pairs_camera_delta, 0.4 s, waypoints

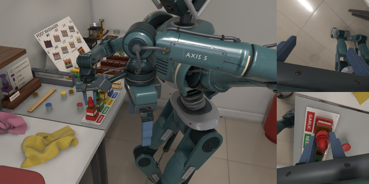R -223 46 1147, -1 84 54, -98 10 -17, 29. L 2 76 590, -1 85 53, -25 -52 82, 110. Base. Camera 753, 1 -84 -53

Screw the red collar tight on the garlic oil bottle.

R: position x=+0 y=+0 z=+0 rotation rx=+0.0 ry=-4.2 rz=-2.7 grip=+15 | L: position x=+0 y=+0 z=+0 | base forward=+0 left=+0 turn_left=+0.0
